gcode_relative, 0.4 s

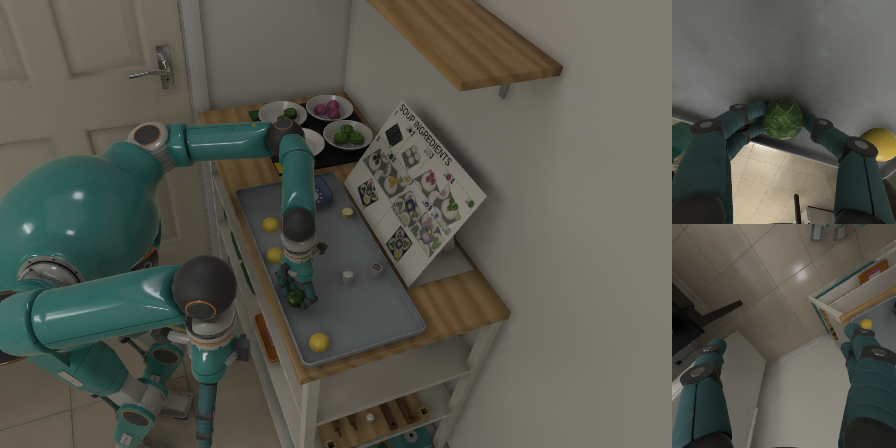R 469 -407 312, 0 0 -100, 0 100 0, 126, tips 0 -75 146, 12 74 147, -12 74 147. L 500 10 23, 1 0 -100, 76 -65 0, 38, tips 0 28 145, 12 -27 146, -12 -28 146. Base. Camera 642 -784 1039, -6 72 -69, 99 15 7

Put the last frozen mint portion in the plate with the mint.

T2 G91 G1 X-3.3 Y8.5 Z46.9 A0.0 B0.0 C4.3 S22.7
T2 M100 (thumb) 0.0 -1.2 -0.4
T2 M100 (index) 0.0 2.2 -0.4
T2 M100 (middle) 0.0 1.2 -0.3
